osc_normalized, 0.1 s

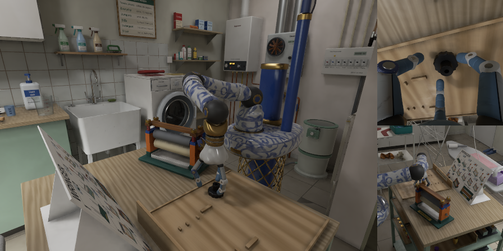R 536 149 47, 1 0 -100, -68 73 -1, 68, tips 0 -42 146, 36 21 147, -36 21 147. Base. Camera 1005 517 444, -66 -69 -30, -72 69 1

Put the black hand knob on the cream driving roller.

[0.000, 0.000, 0.000, 0.000, 0.000, 0.000, 0.04, 0.000, 0.000, 0.000, 0.000, 0.000, 0.000, 0.000, 0.000, 0.000, 0.000, 0.000, 0.000]
